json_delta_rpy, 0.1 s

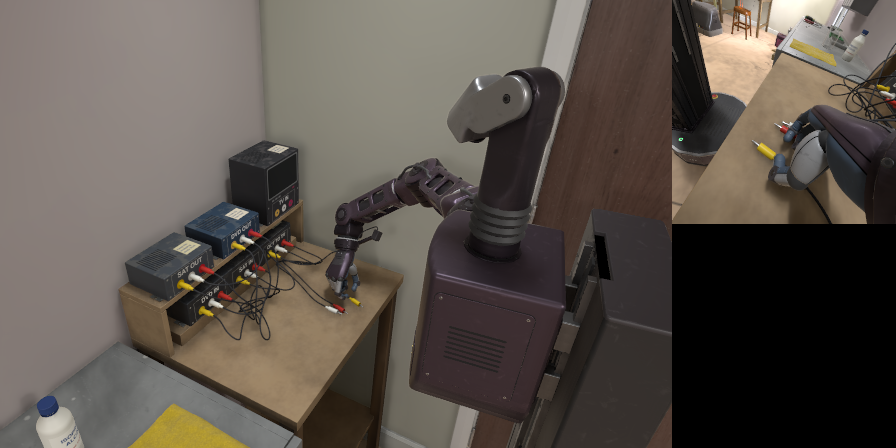R 358 -391 823, -35 3 -94, 28 96 -7, 10, tips 14 23 91, 14 56 92, 5 37 62, -8 33 55, -18 33 50. Base. Camera 56 538 1619, 30 -80 -51, -93 -37 3

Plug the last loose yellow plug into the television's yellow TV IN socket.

{"arm": {"position": {"x": -2.9, "y": 0.7, "z": -5.1}, "rotation": {"roll": 1.0, "pitch": -0.5, "yaw": -2.1}}}
